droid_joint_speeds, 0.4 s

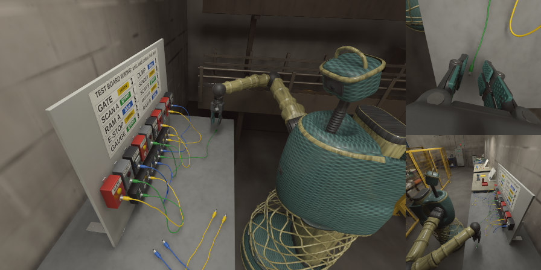R joints 153 79 34 124 -76 -88 148, 544 -436 104, 1 5 -100, 95 -30 0, 33. Torso joints 486. Base. Camera 539 746 831, 6 -81 -58, -100 -10 2

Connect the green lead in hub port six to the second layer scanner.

[-0.06, 0.10, -0.11, 0.01, -0.16, 0.07, -0.05, 0.70, 0.000, 0.000, 0.000, 0.000]
